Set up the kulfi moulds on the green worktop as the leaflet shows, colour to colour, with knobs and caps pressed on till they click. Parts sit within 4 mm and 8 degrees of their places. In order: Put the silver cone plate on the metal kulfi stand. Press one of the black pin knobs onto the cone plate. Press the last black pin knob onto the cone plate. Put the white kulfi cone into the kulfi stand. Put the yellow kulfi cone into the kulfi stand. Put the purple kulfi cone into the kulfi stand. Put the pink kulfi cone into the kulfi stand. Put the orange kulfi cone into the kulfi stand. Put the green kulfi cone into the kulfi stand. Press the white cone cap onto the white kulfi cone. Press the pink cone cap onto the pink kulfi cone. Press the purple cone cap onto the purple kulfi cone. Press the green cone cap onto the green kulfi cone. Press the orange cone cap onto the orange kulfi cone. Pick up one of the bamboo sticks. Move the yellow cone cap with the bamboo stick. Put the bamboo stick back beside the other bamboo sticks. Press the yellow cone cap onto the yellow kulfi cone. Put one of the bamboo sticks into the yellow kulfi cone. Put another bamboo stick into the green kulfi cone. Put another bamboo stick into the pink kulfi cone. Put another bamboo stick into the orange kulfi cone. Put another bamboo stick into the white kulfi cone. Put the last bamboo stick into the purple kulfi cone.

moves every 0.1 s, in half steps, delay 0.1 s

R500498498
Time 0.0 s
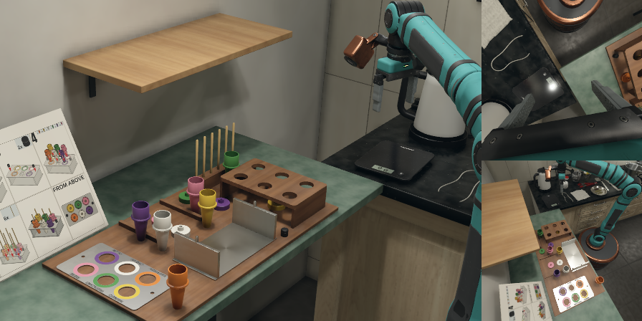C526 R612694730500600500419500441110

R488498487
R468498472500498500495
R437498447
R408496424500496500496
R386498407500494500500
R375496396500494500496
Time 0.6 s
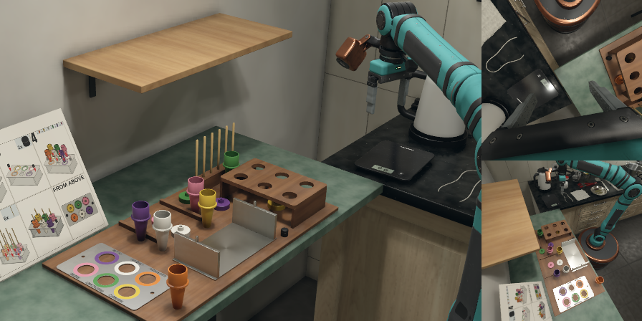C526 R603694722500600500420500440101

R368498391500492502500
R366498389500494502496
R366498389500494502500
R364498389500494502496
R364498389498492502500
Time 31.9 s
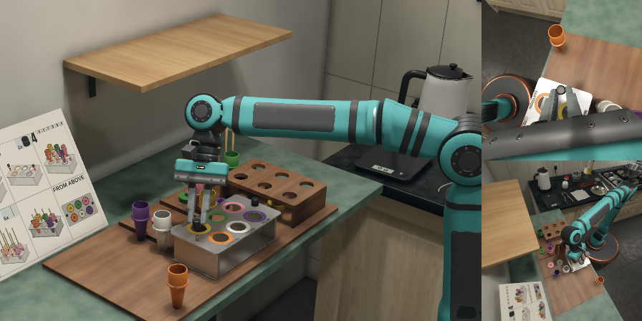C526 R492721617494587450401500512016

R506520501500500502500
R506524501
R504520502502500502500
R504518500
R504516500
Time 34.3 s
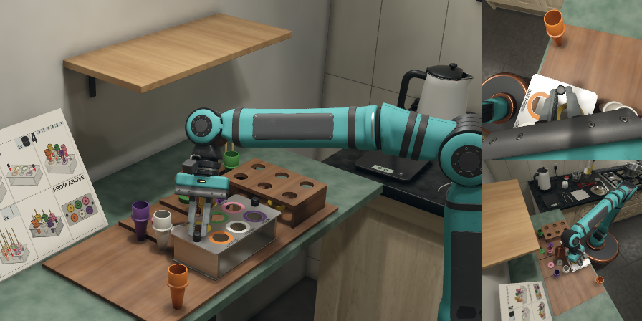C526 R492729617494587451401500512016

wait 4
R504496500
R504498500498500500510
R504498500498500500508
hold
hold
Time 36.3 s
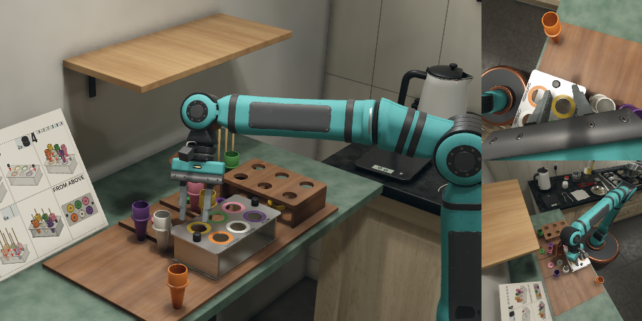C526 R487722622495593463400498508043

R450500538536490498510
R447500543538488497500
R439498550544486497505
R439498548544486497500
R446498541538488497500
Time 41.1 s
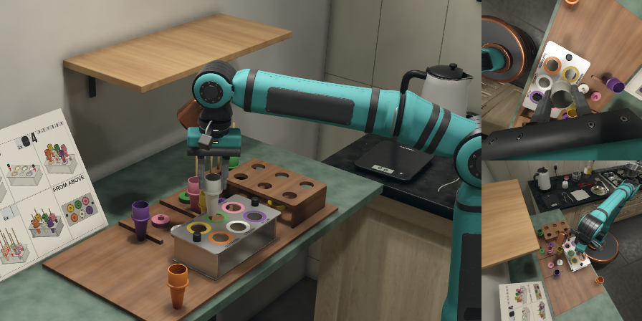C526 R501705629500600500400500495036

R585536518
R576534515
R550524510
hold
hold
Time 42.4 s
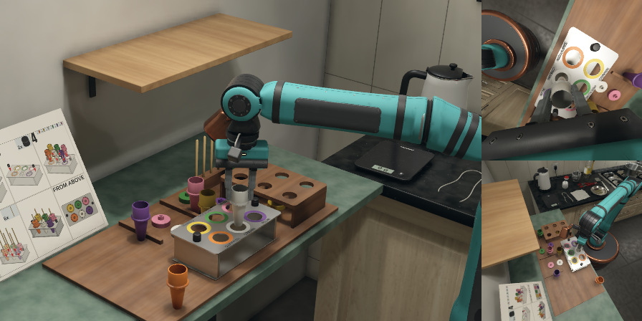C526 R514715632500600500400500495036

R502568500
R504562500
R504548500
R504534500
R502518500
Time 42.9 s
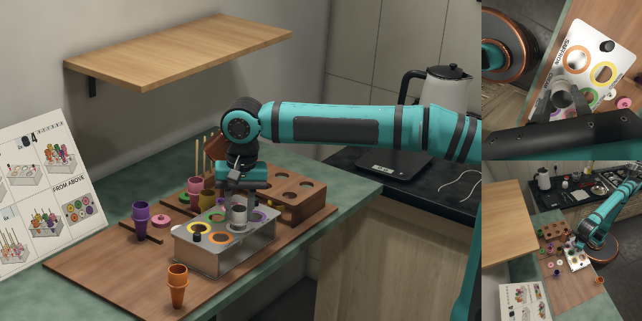C526 R514727632500600500400500495036

hold
hold
hold
hold
R504498498500500500511
hold
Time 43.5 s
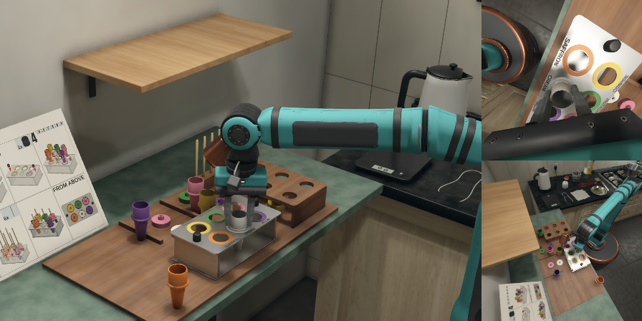C526 R514729632500600500400500495037

hold
hold
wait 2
R502476500
R502456500
R502442502
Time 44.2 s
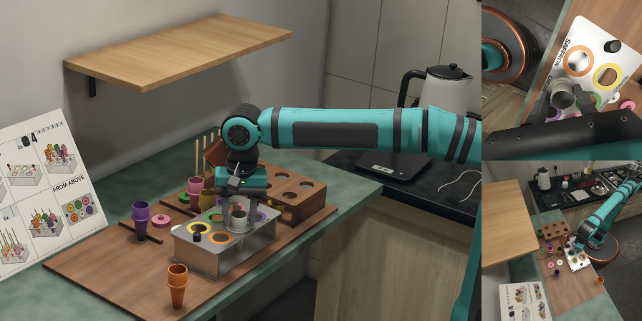C526 R514728632500600500400500495047

R502444504
R497452510
R488458522
R478466539500498500500
R470472554500494500500
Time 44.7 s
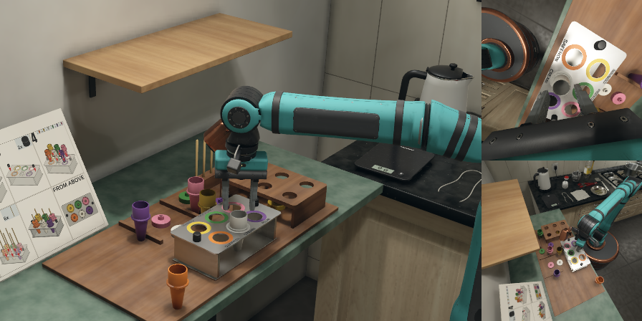C526 R513718634500600500400500495047

R467480562500488500500
R465486563500480502504
R465494561500474500500
R469498558502468500503
R468504556502464500500
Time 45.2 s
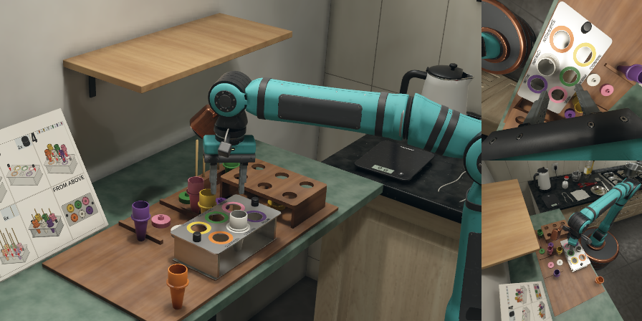C526 R506715646500600500401500484053

R470510554502462500500
R470518554500462500500
R470524556500460500505
R470528556500460500500
R472530552500462502500
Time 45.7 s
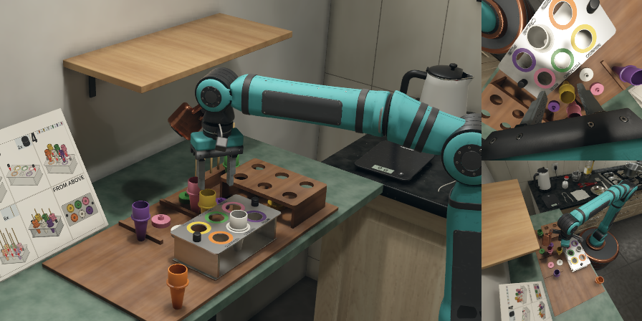C526 R499719657500600500409500459058

R482522536500472502500
hold
R499502506
hold
hold
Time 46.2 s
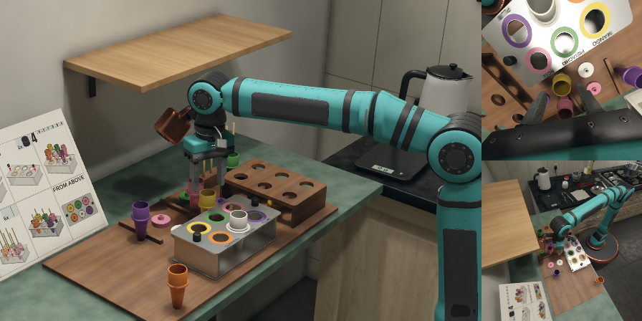C526 R496722662500600500416500446058

hold
hold
R504520500
R504542498
R504556498
R504552498
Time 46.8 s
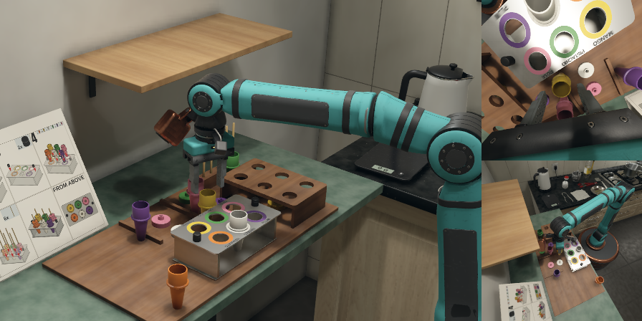C526 R496725662500600500416500446058

R504534500
hold
R502504500500500500500
hold
R502496500500500500475
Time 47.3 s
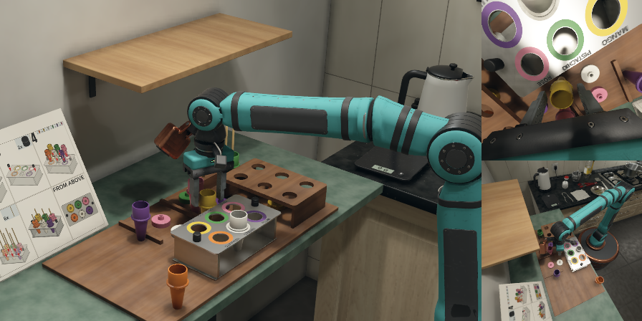C526 R496732662500600500416500446058

hold
R504496500
hold
hold
R502498500500500500495
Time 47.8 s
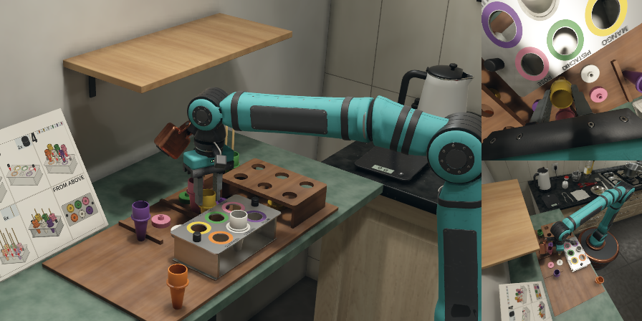C526 R496732662500600500416500446036

hold
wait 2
R502486500
R502470498
R499452492
R490442481
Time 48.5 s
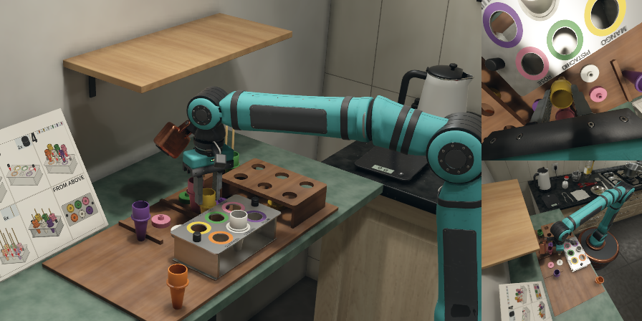C526 R496730662500600500416500446036

R470442453
R447446424
R429452398
R419456383
R421454381
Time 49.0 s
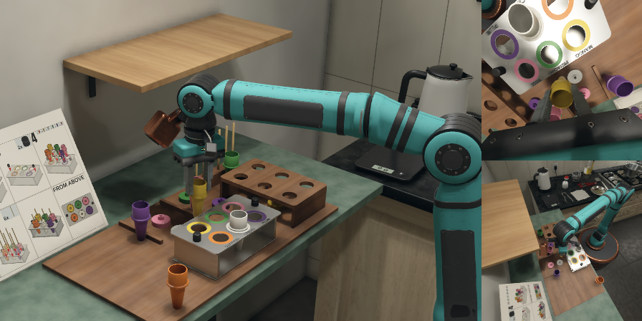C526 R489720652500600500416500446036

R432452387
R457450410
R486450437
R514452464
R532460482
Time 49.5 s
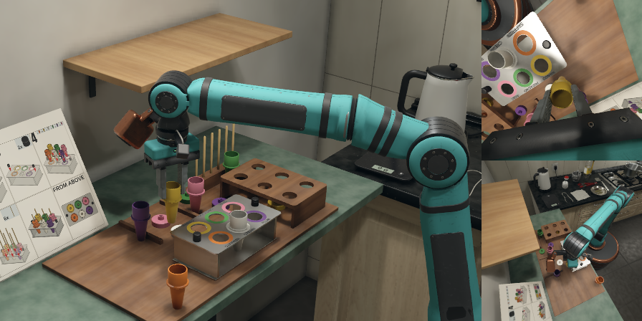C526 R477712632500600500416500446036

R545472489
R553484488
R555498487
R553512488
R550524496
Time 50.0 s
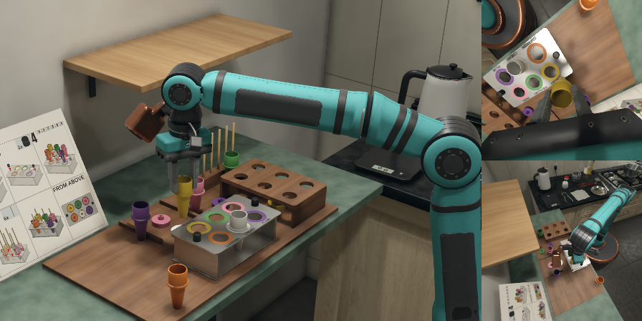C526 R485707629500600500416500446036

R547530502
R535522506
R521512504
hold
hold
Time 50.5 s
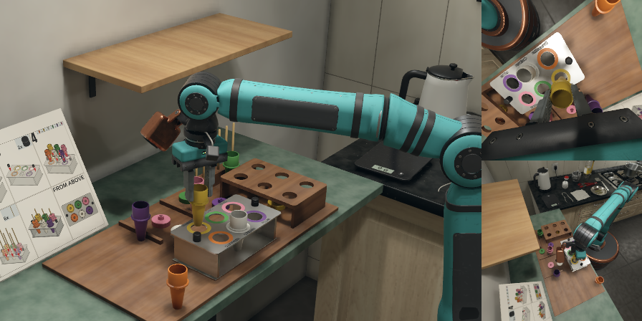C526 R492712629500600500416500446036

hold
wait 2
R504514500
R504532502
R504554502
R504564502
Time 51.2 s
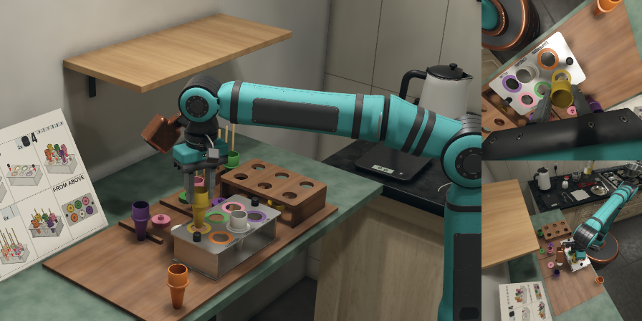C526 R492715629500600500416500446036

R504566500
R504558500
R502544500
R504532500
R502518500
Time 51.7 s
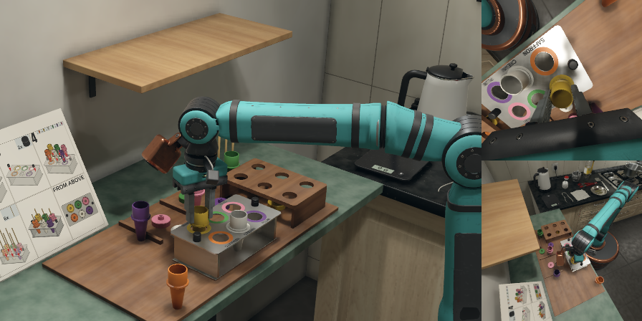C526 R492727630500600500416500446036

hold
hold
hold
hold
R502498500500500500511
hold
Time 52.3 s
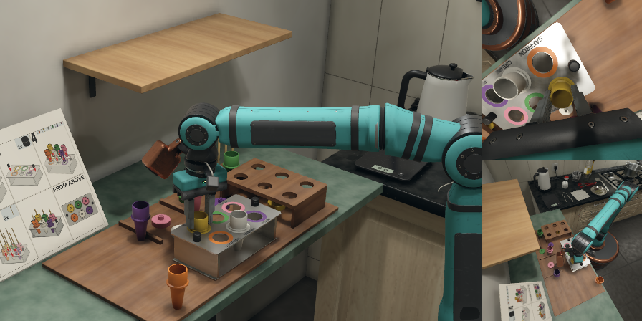C526 R492729630500600500416500446042

hold
R504496500
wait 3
R502476500
R502456500
R502442500
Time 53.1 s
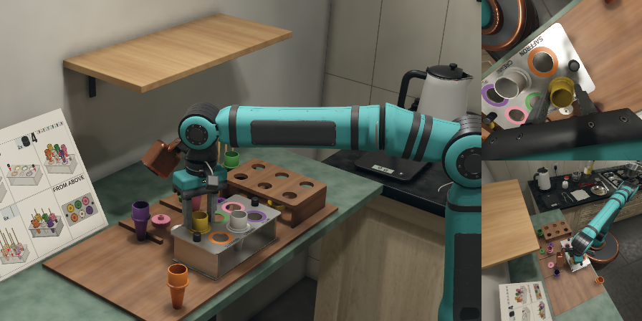C526 R492726630500600500416500446047

R502444498500500500503
R498452498
R490460497500500500503
R480474498
R470486500
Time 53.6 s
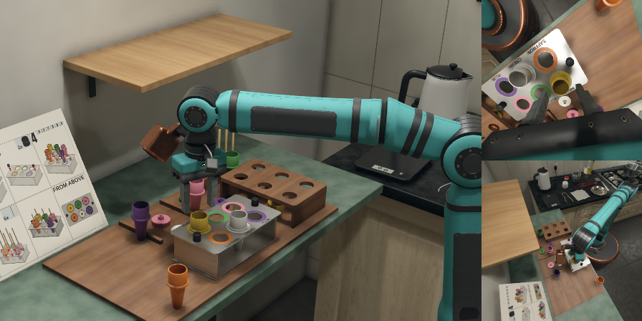C526 R491717629500600500416500446053

R460498505
R453506514500500500503
R433510530
R411514547
R387518562
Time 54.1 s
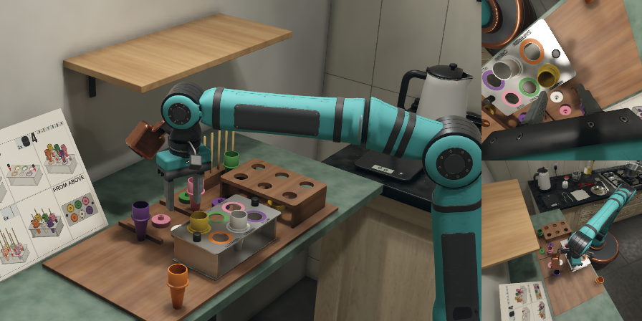C526 R480718633500600500416500446056

R377520569
R391516562
R415512548
R449506530
hold
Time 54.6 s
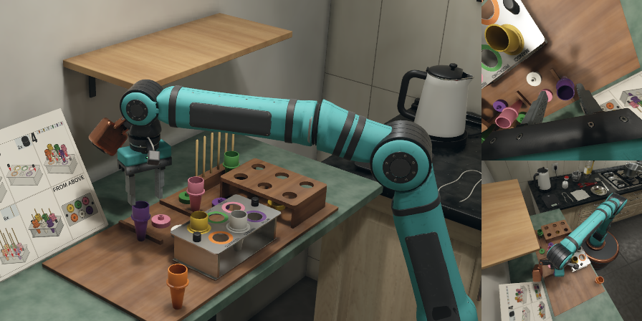C526 R459722644501600500416500446056

hold
hold
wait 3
R504520500
R506542499500500502500
R506556499
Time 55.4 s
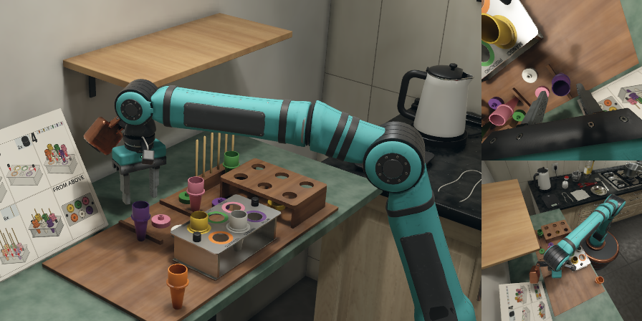C526 R458724644500600500416500446056

R506552499
R504534500
hold
hold
hold
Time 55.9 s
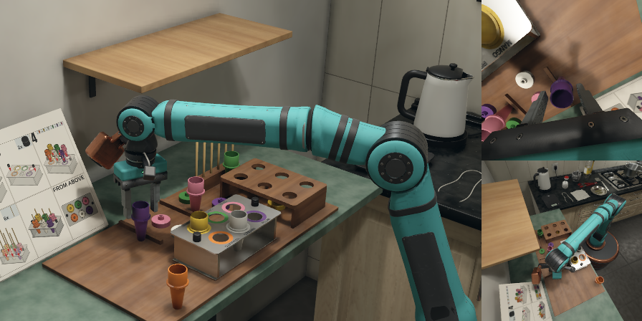C526 R458732644500600500416500446056

R502496500500500500477
hold
hold
hold
hold
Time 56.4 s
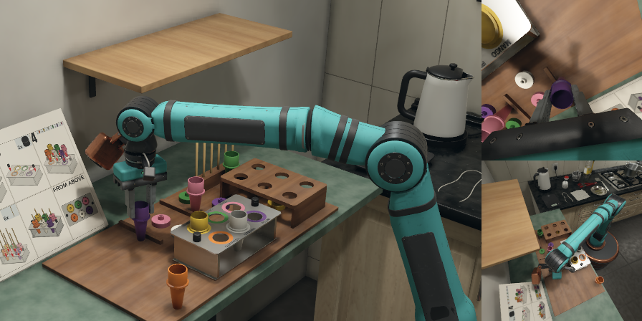C526 R458732644500600500416500446037

R504496500500500500495
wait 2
R504480500
R502464500
R504448498
R507440491
R517428474
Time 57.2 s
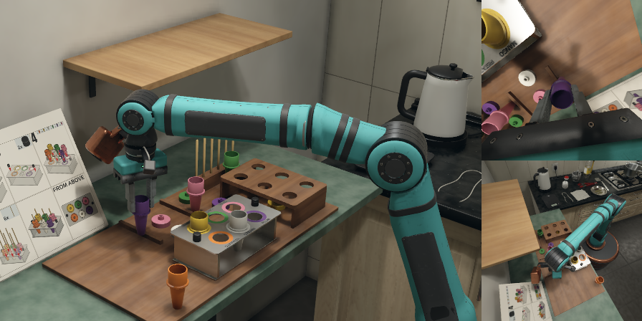C526 R459726644500600500416500446037

R530414452
R547408422
R560410398
R570416383
R578422380
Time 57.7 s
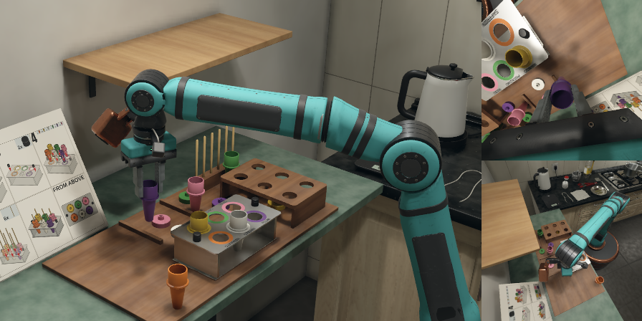C526 R467710630500600500416500446037

R594430394
R613442414
R634462456
R648484494
R655500530
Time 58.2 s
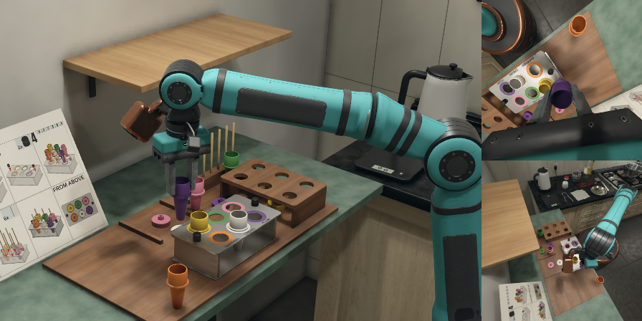C526 R489700615500600500416500446037

R651504546
R633498550
R612490545
R583486536
R562486531
